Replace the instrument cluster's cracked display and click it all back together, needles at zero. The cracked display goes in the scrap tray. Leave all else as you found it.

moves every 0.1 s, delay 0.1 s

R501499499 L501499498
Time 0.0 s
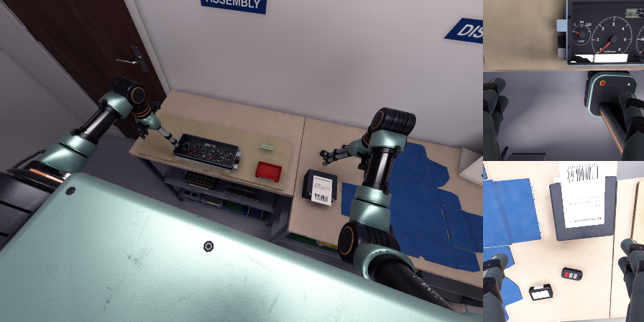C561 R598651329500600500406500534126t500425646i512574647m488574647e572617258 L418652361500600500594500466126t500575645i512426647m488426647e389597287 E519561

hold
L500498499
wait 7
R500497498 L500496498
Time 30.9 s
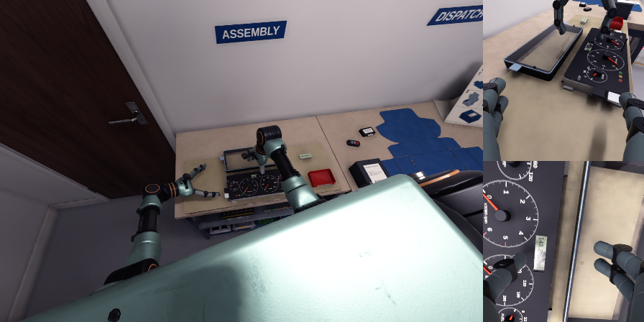C560 R519689349487599501465494594072t500450645i512537639m488540642e553628273 L466688334579542544548500413126t500575645i512426647m488426647e440626241 E480560

R527499475503493494500t500509495i500489491m500489489
R524499477502493495500t500509491i500489496m500489494
R522500479501494495500t500510488i500490499m500490498
R518500483501495496500t500511489i500495500m500494500
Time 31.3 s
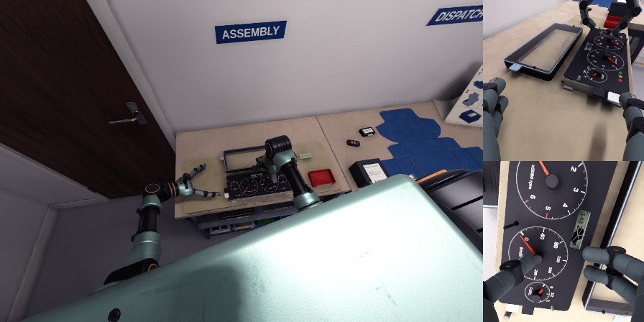C560 R530689339494600504455494589045t500462637i512524631m488526631e561630262 L466688334579542544548500413126t500575645i512426647m488426647e440626241 E480560

R514500486501496497500t500510493i500495500m500495500
R508502491501498498500t500507497m500496500
R504506495t500506499
R502508497t500505500
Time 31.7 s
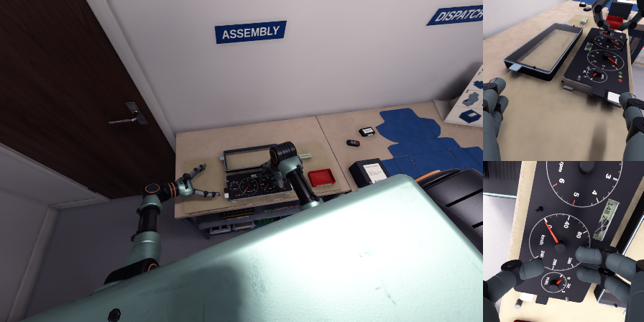C560 R534691335497600505452495588030t500473630i512519630m488520631e563629258 L466688334579542544548500413126t500575645i512426647m488426647e440626241 E480560

R501508498
R500505499t500506498i500497499m500496499
Rt500503500i500500501m500499500
Rt500504499i500497499m500497499
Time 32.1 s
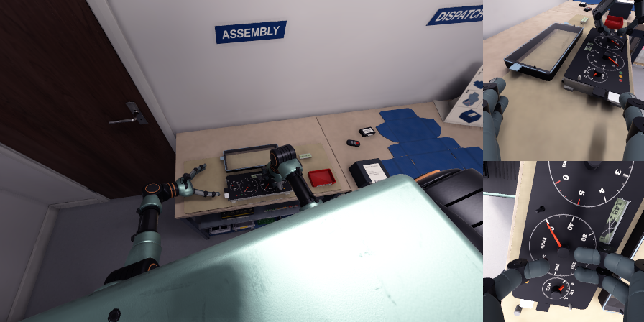C560 R534693335497600504452495588022t500479629i512518630m488518630e563629258 L466688334579542544548500413126t500575645i512426647m488426647e440626241 E480560

Rt500508496i500493497m500494497
R500500499t500501500i500501500m500501500
R500504499m500503501
R500508499
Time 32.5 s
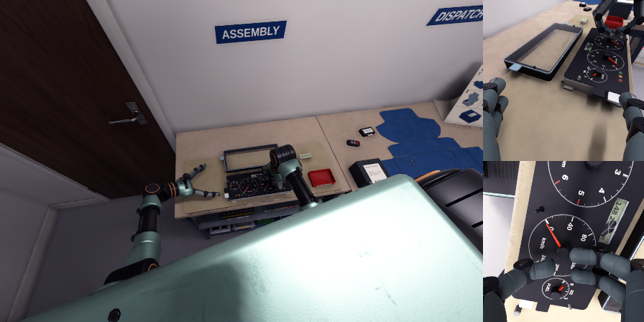C560 R534694335497600505452495588018t500482628i512517630m488517630e563629258 L466688334579542544548500413126t500575645i512426647m488426647e440626241 E480560

R500510500
R500510499
R500505499
hold
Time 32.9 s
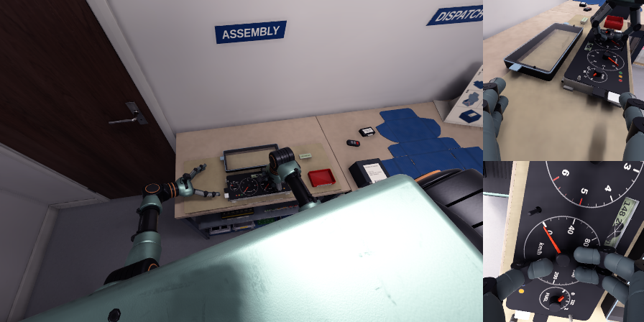C560 R534698335497600505452495588021t500480629i512519630m488519630e563629258 L466688334579542544548500413126t500575645i512426647m488426647e440626241 E480560

R500499499
hold
Rt500505500i500496500m500496500
Rt500506500i500495500m500495500
Ri500495500
Rt500503500i500495500m500495500
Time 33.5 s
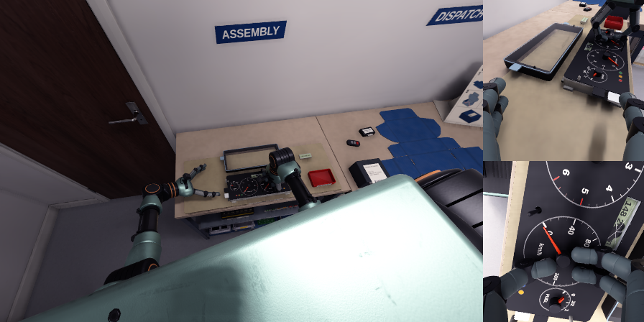C560 R534698335497600505452495588012t500485629i512515630m488515630e563629258 L466688334579542544548500413126t500575645i512426647m488426647e440626241 E480560

Rt500502500i500495500m500495500
Rt500498500i500501500m500495500
Ri500501500m500495500
Rm500495500
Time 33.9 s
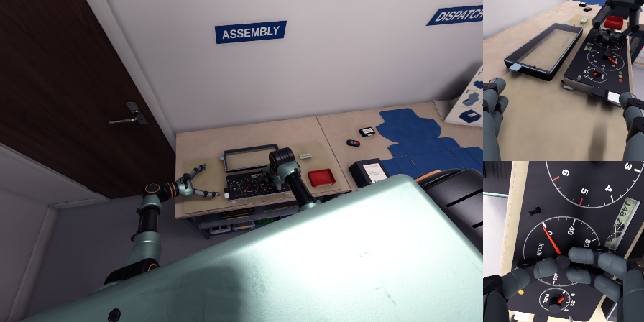C560 R534698335497600505452495588010t500485629i512514631m488509630e563629258 L466688334579542544548500413126t500575645i512426647m488426647e440626241 E480560

Rm500495500
Rt500503499i500498499m500499499
Rt500507498i500494498m500498498
Rt500510495i500492496m500496496
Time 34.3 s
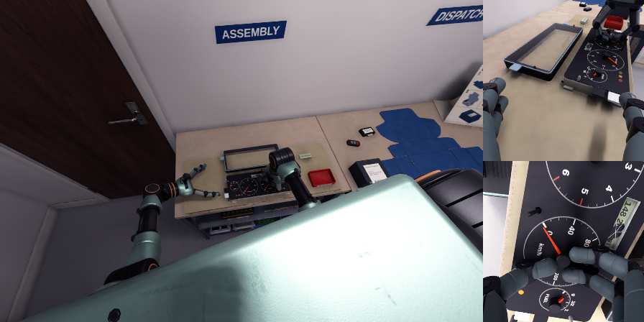C560 R534698335497600505452495588006t500486629i512513631m488506630e563629258 L466688334579542544548500413126t500575645i512426647m488426647e440626241 E480560

Rt500507497i500493497m500496498
Rt500507497i500492497
Rm500498500
hold
R500499500t500508496i500490496m500498500
R500498500t500508495i500490495m500498499
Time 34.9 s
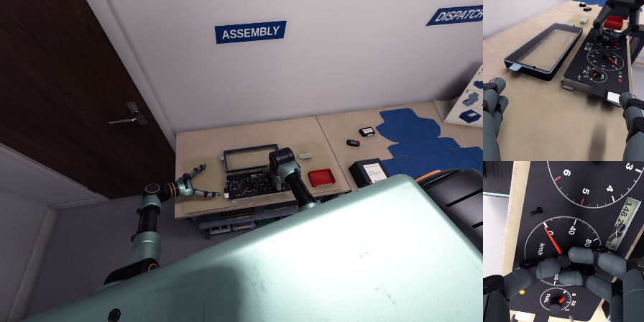C560 R534698335497600504452495588002t500488629i512513631m488501627e563629258 L466688334579542544548500413126t500575645i512426647m488426647e440626241 E480560

R500497500t500509495i500489495m500498499
R500496500501500501500
hold
R500495499502500503500
R500495499503500504500
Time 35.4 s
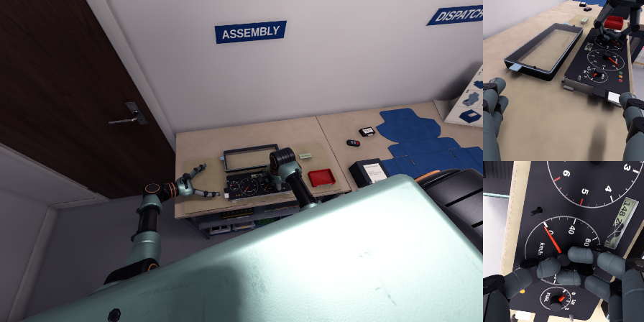C560 R534697335495600506452492587001t500488630i512513632m488500627e564629257 L466688334579542544548500413126t500575645i512426647m488426647e440626241 E480560

R500497499
hold
hold
hold
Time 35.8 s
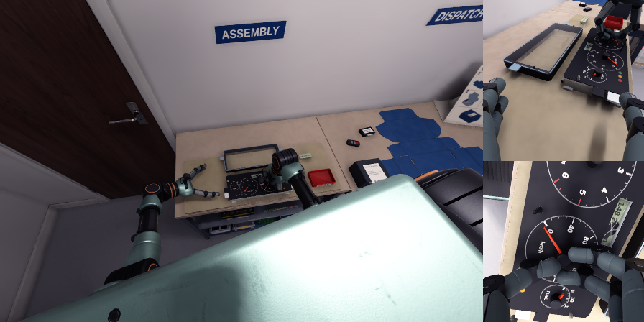C560 R534696335493599508452490587001t500488630i512513632m488500627e565629256 L466688334579542544548500413126t500575645i512426647m488426647e440626241 E480560

hold
R501493500t500508495i500490495m500500501
R505488500500501500500t500507496i500491496m500501501
R518488502499504499500t500505497i500492497m500501502
